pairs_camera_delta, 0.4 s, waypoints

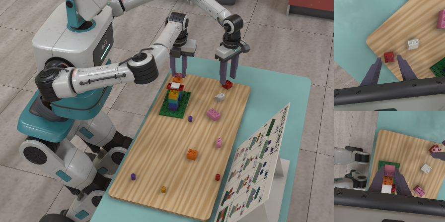R 47 -149 2029, 3 66 75, 97 16 -18, 30. L 250 -134 2111, 0 75 66, -74 45 -51, 49. Base. Camera 1348, 0 -75 -66

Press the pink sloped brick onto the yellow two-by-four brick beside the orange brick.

R: position x=+0 y=+5 z=+4 grip=-10 | L: position x=+0 y=+0 z=+0 | base forward=+0 left=+0 turn_left=+0.0
